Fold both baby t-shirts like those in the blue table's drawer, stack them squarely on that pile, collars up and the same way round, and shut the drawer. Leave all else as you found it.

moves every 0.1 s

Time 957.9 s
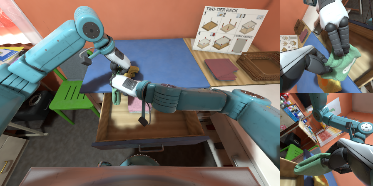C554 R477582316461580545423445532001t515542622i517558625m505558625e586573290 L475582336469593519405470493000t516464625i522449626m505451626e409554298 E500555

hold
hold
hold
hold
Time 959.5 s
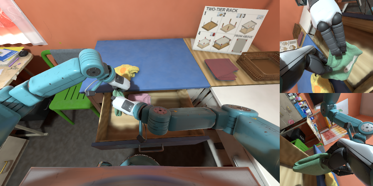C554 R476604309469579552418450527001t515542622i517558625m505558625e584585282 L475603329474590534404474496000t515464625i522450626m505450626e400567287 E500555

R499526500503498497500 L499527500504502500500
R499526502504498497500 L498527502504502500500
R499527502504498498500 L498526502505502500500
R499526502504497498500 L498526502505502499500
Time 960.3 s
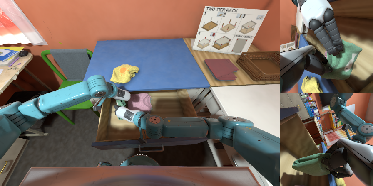C554 R475624310470576558414453518001t515542622i517558625m505558625e583592275 L474623331477586546403475498000t515464625i522450626m505450626e398575280 E500555

R500500500
R500499500500500500500
L500500500
hold
hold
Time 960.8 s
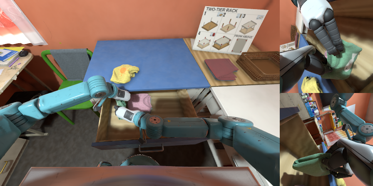C554 R475624310470576558413453517001t515542622i517558625m505558625e583591275 L474624331477586546403475498000t515464625i522450626m505450626e398576280 E500555

hold
hold
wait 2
R499509504498497498500 L499510503501500499500
R497519507495493495500 L498520506502501499500
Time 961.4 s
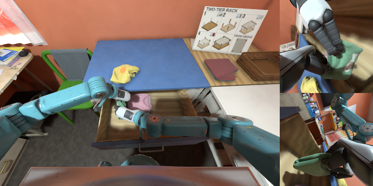C554 R475627312470577556412455516001t515542622i517558625m505558625e583591276 L474627332477585547403476498000t515464625i522450626m505450626e398576279 E500555

R497524509494491494500e494483522 L497525508503501500500
R497522509494492495500 L497523508503501500500
R499519509499492496500 L497520509504501499500
R499516510505492498500 L497516510506502499500
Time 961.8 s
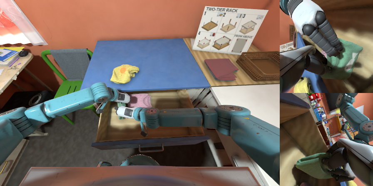C554 R474635315469581549408461506001t516542622i517558625m505558625e581585283 L473636335479583551403476498000t515464625i522450626m505450626e399579277 E500555

R499515511508492499500 L498514510506502499500
R499514511508493499500 L498513511506502500500
R499512511509495499500 L498513512507501499500
R499511511511497500500 L499511512508501499500
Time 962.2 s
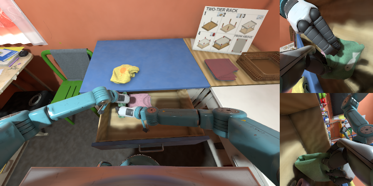C554 R473641320466575557407463493001t516542622i517558625m505558625e579588281 L472641340481578559403478498000t515464625i522450626m505450626e399581275 E500555

R499510511512499501500i502477490 L499510512508501499500
R500509510511500501500 L499509511507501499500
R501506506 L499506507
R500502502503500500500t501527486 L500502503502501500500
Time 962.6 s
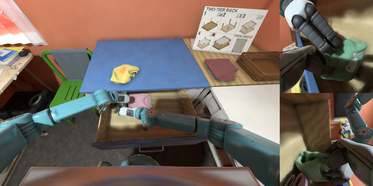C554 R473644324465567565408463488001t518541622i524557625m505558625e576594274 L472643344482574565402479497000t515464625i522450626m505450626e401584274 E500555

Rm500489495 L500500500
R500500500500500500500
hold
Rt502528486
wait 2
R501500499
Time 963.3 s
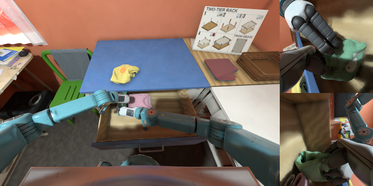C554 R473644324465567565408463488001t518542622i524558625m505557625e576595274 L472643344482573565402478498000t515464625i522450626m505450626e401584274 E500555

hold
Rm499489494
hold
Ri496477489
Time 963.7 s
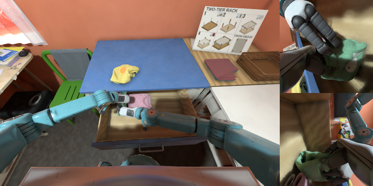C554 R473644324465567565408463488001t518542622i524558625m503557625e576595274 L472643344482574565402478498000t515464625i522450626m505450626e401584274 E500555

hold
R501500502501500500500 L502501502501500500500
R504502505503500501500i500476489 L504503506502500499500
R507503507504500502500 L507504508503500499500
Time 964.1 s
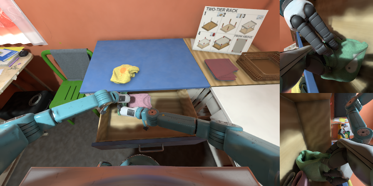C554 R474644325464565567408463487001t516542622i520558625m503557625e576596272 L473644346483573567402479497000t515464625i522450626m505450626e402584274 E500555

R508504507504500502500 L507504508503500500500
R508504508505500501500 L507504508503500500500
R508504508505500501500 L507504509504500499500
R511504506504501501500t503528485 L510504507
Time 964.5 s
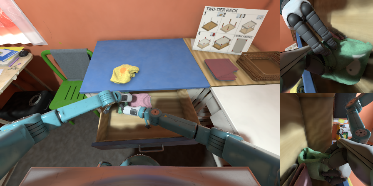C554 R478646329463560571409462484000t516542622i521558625m503556625e576600266 L476646349483570570402480496000t515464625i522450626m505450626e405586275 E500555

R516503504502502501500 L516502505
R521503502500502500500 L520502503
R522502502499502500500 L521502503500501500500
R521502502499502500500 L521502502
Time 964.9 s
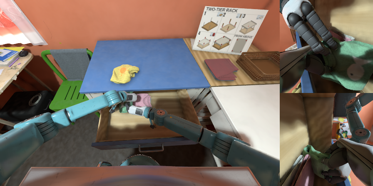C554 R486647330464560572409461487000t516542622i521558625m503556625e579601262 L484647350484570570402480497000t515464625i522450626m505450626e412589277 E500555

R520502501500502500500 L520502502
R521503501500502500500 L521503501499500500500
R521502501 L521503502
R521502501499502501500 L521503502499501499500
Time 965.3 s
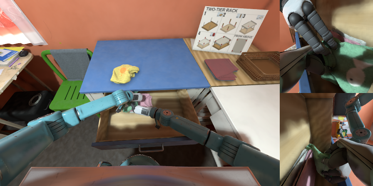C554 R494648330466560572409461489000t516542623i521558625m503556625e584600258 L493648351484570569402480497000t515464625i522450626m505450626e419590279 E500555

R521503501 L521503501
R521504501499502500500 L521504501499500500500
R521504500499501500500 L521504501
R517503500499501500500 L516503501499500500500
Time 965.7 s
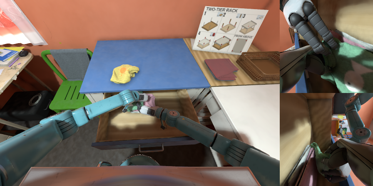C554 R503649331467561572409460492000t516542623i521558625m503556625e589600255 L502649351484571568402481498000t515464625i522450626m505450626e427591280 E500555

R508502500 L508501500
hold
hold
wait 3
R501499500 L501500501
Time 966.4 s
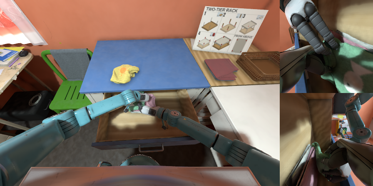C554 R504650331467561572409460492000t516542623i521558625m503556624e590600254 L503649351485572568402481498000t515464625i522450626m505450626e429591281 E500555

R504499500 L504500501
R507498499 L507499500
R508498499 L509498500
R508498499 L509498500
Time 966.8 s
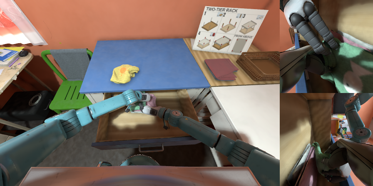C554 R506649331467561572408460492000t516542623i521558625m503556624e591599254 L505649351485572568402481498000t515464625i522450626m505450626e431591281 E500555

R508498499 L509498500
R508498499 L509498500
R508499500 L509499500
R508500500499501500500 L509500500
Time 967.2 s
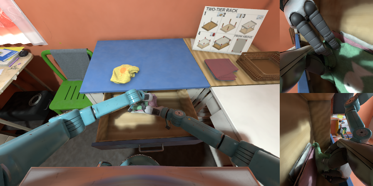C554 R510648330467561572409460492000t516542623i521558625m503556624e594598253 L509648351484572568402481498000t515464625i522450626m505450626e435591282 E500555

R508501500 L510501500499500500500
R508500499 L510501500
R508500499499500500500 L509501500
R508500500 L508501500499501500500
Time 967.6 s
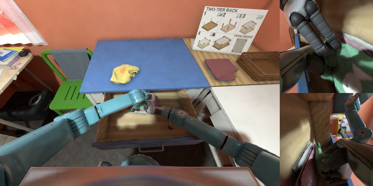C554 R513649330468563571408460494000t516542623i521558625m503556624e596597252 L513649351484572567402481498000t515464625i522450626m505450626e439591282 E500555

R505501500 L505500500
L503500500
hold
hold
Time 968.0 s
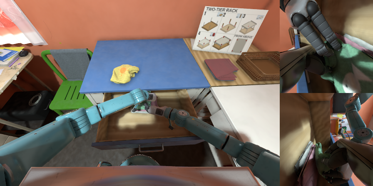C554 R514649330468563571408460494000t516542623i521558625m503556624e596597252 L514649351485573567402481499000t515464625i522450626m505450626e440590282 E500555

hold
R502499500500501499500 L501499500
R504498500 L503499500501500500500
R506498500501500500500 L505498500
R506498500 L505498500
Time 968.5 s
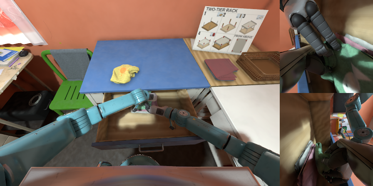C554 R515648330469563571408461494000t516542623i521558625m503556624e598597252 L515648351485572567402481499000t515464625i522450626m505450626e441590282 E500555

R505498499501500500500 L505498500501500500500
R505498499 L505498500
hold
hold
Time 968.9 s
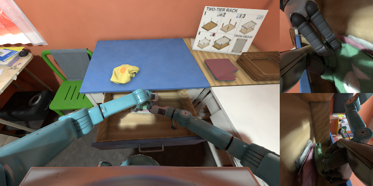C554 R517648330469562572408461494000t516542623i521558625m503556624e599596251 L517647351485572568402481499000t515464625i522450626m505450626e442590282 E500555

hold
hold
R500499500
hold
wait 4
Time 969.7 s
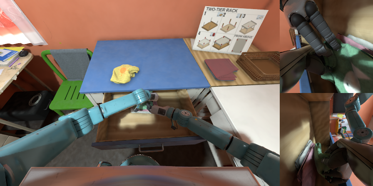C554 R517647330469562572408461494000t516542623i521558625m503556624e599596251 L517647351485572568402481498000t515464625i522450626m505450626e442590282 E500555

R503503499499501499500 L503503500499499501500
R505506499497501499500 L505506500498499501500
R507507499496501500500 L507507500497499501500
R506508499496502500500 L507508500496500501500
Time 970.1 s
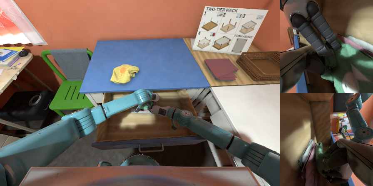C554 R519649330470565570408461496000t516542623i521558625m503556624e599596251 L519649350483573566402479498000t515464625i522450626m505450626e445590283 E500555

R505508500496502499500 L506508500496500502500e511493506
R503508500496503499500 L504507500497499502500e509492507
R503507501496503499500 L502507501497499501500e509492506
R502507500496503499500 L503507501497499501500e509493505
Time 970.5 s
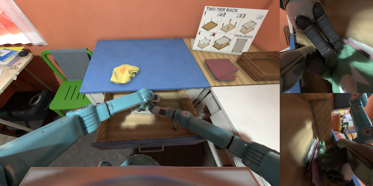C554 R521653330473569567407462502000t516541623i521558625m503556624e600595252 L521653350481576562403477498000t515464625i522450626m505450626e450587285 E500555

hold
L500502500499500500500
hold
hold
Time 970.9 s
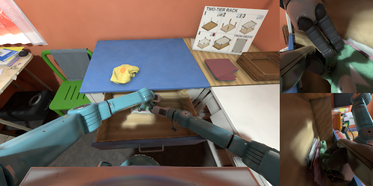C554 R521654330474570566407463504000t516541623i521558625m503556624e600595253 L521653350480577560403476498000t515464625i522450626m505450626e451586286 E500555

hold
Rt503526487i499479490m502491496
R501500499t501513495i499488495m501496498
Rt499495500i501501499m501505500
R502500499t499493502i501502500m500504501
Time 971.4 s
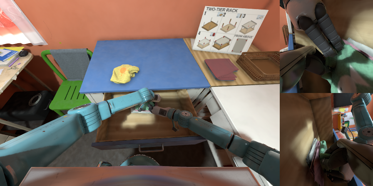C554 R521654330475570566407463504005t516539623i521559625m504559624e600595253 L521653350480577560403476498000t515464625i522450626m505450626e451586286 E500555

Rt499486502i501508500m500509501
R501499500t499490502i501505501m500504501
Rt500491500i500508500m500507500
R501499499t500499500i500501500m500501500
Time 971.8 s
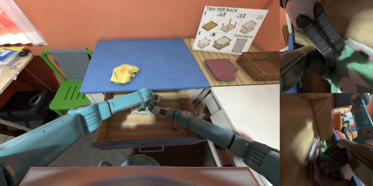C554 R522653330475570566407463504025t515527625i521566625m504566625e601594252 L521654350480577560403476498000t515464625i522450626m505450626e451586286 E500555

R505499497498500500500t500497500i500504500m500504500
R510498495497500500500t500498500
R512497495496500500500
R511498494496500500500
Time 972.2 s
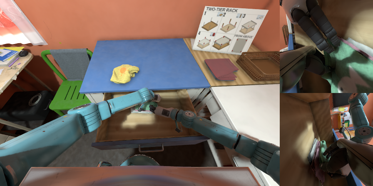C554 R526653327475573563407463506029t515525625i521569626m504569625e604592252 L521654350480577560403476498000t515464625i522450626m505450626e451586286 E500555

R511498494497500500500
R511497494497500500500t500498500i500501500m500502500
R511492496496500499500
R509485498495500499500i500501500
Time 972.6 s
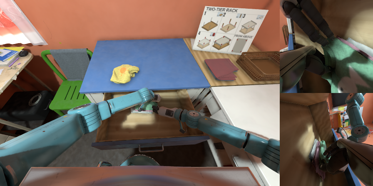C554 R530650325475577559407464507032t515523625i521570626m504571625e609587253 L521654350480577560403476498000t515464625i522450626m505450626e451586286 E500555

R508482498494500499500
R508482497494500499500
R508482498495500499500
R508481498494500499500t500498500i500502500m500502500
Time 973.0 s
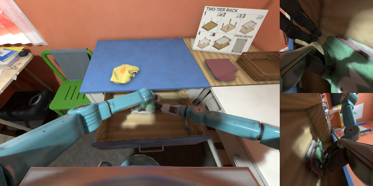C554 R533644324476581554407466510033t515523625i521570626m504571625e616576259 L521654350480577560403476498000t515464625i522450626m505450626e451586286 E500555

R509479497493504501500
R510476495492509502500
R510475494491512503500
R511474495491513503500
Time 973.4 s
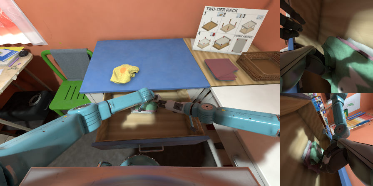C554 R538633321480586546410465527036t514521625i521572626m504573626e622565262 L521654350480577560403476498000t515464625i522450626m505450626e451586286 E500555

R511474495491512503500e511473500
R511474495492512503500e511473498
R510474495492512503500
R510476495492512503500
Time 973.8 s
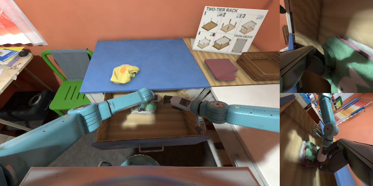C554 R542623319484591539418466546036t514521625i521572626m504573626e626554260 L521654350480577560403476498000t515464625i522450626m505450626e451586286 E500555

R506485497494507502500
hold
R500500500
R500500500
hold
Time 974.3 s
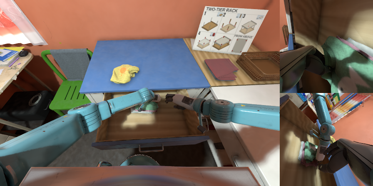C554 R543620318484592536420467551036t514521625i521572626m504573626e628551259 L521654350480577560403476498000t515464625i522450626m505450626e451586286 E500555

R501499499 Lt504465483i496523488m500511493
R504496499500501500500 L501501501t502480491i498508496m500502496
R506494498500501499500 Lt501493498i499499499m499497499e502495504
R506494498 L502500500t500505499i499490499m499489499
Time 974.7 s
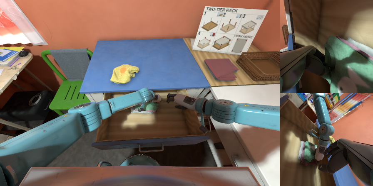C554 R545619318485592536421467551036t514521625i521572626m504573626e628550258 L521654350480577560403476498000t515462625i522447626m505447625e451585286 E500555

R505494497499500499500 L502499500t500502500i499495499m499494500
R506494497 L502499500t500508500i499490499m500490500e501495505
R506494498499500499500 Lt500504500i500496500m500497500e501495506
R506495498 L501499501t500507500i500492500m500493500
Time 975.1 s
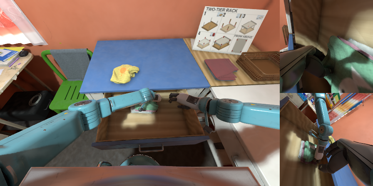C554 R548616316487593535420469552036t514521625i521572626m504573626e630547256 L522654350480577560403476498017t515469624i521437625m504437625e451583288 E500555

R505496498499500499500 L503499500t500504500i500497501m500497500
L506498500499501499500t500506500i500494500m500494500
R500499500 L508498500i500496500
L509498500500501498500
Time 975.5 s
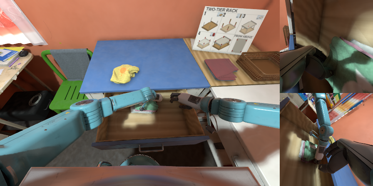C554 R548615316487593534420470552036t514521625i521572626m504573626e630545255 L524653350481578560403477499029t515475624i521431625m504431625e453583288 E500555

L510498499500502498500
L509499499500502498500
L507495498499502498500t501502500i500499500m500499500
L505489495498501498500
